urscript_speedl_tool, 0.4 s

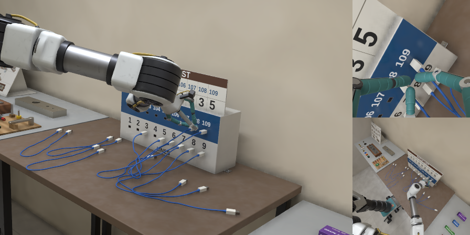R 93 464 1548, 52 62 59, -40 78 -47, 10, tips 0 -7 196, 13 6 198, -12 6 198. Base. Camera 646, 2 28 96, 100 -7 0

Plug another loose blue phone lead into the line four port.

speedl(in_tool([-0.225, 0.052, -0.047, -0.05, -0.03, -0.04]), a=5)
rq_move(211)
set_thumb([0.000, -0.034, 0.009])
set_index([0.016, 0.011, 0.002])
set_middle([-0.014, 0.011, 0.004])
set_base([0.000, 0.000, 0.000])
